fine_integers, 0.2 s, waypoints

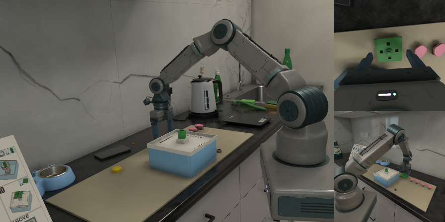R 565 -301 63, -1 1 -100, -42 -91 0, 94. Base. Camera 260 975 506, 21 -95 -25, -98 -20 -7
56486,-30050,6263,-30620,6816,116,9371,0,0,0

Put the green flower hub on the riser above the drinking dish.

56469,-30004,4243,-30642,6693,105,9371,-3,-7,-1
